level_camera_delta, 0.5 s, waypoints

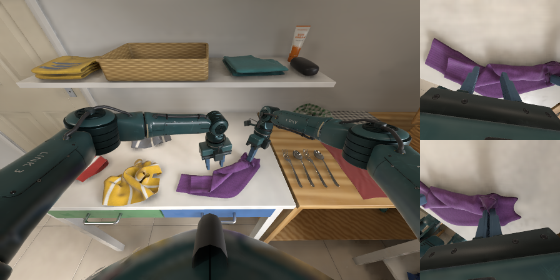R 180 513 432, -24 94 -24, 66 34 67, 3. L 19 484 372, 0 100 0, 96 0 28, 46. Base. Head 0 43. Camera 1367, 0 68 73, 100 0 0

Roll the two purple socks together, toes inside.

R500500500500500500498 L501526497501505501500 B500500500 E501499
